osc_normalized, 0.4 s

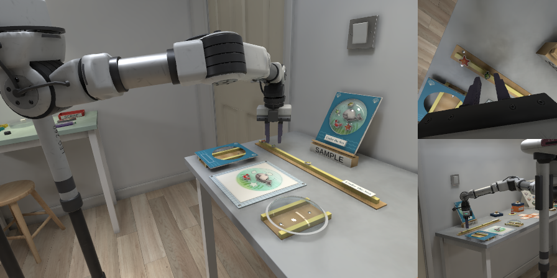R 792 303 46, 0 0 -100, 94 -34 0, 29. Base. Camera 564 -495 357, 0 94 -34, 100 -3 -8

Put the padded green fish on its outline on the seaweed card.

[0.009, 0.001, -0.093, 0.000, 0.000, -0.043, 0.48, 0.000, 0.000, 0.000]
